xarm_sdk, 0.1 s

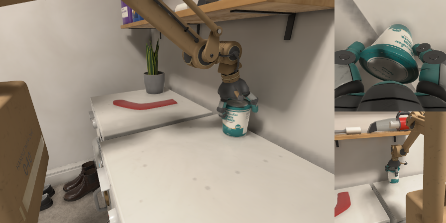R 831 -36 961, 34 0 -94, -47 86 -17, 103, tips 0 -66 120, 51 29 120, -52 30 120. Camera 310 -513 1218, 40 83 -38, 90 -44 -2
arm.set_servo_cartesian([831.2, -36.3, 961.4, -169.6, 17.0, -148.1])
arm.set_gripper_position(658)
arm.move_thumb(0.0, -66.5, 120.4)
arm.move_index(50.9, 29.4, 119.9)
arm.move_middle(-52.1, 30.1, 119.6)

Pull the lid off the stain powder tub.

arm.set_servo_cartesian([825.2, -36.4, 968.8, -169.4, 17.2, -148.1])
arm.set_gripper_position(549)
arm.move_thumb(0.0, -53.9, 121.9)
arm.move_index(31.3, 18.2, 116.6)
arm.move_middle(-32.7, 18.6, 118.1)
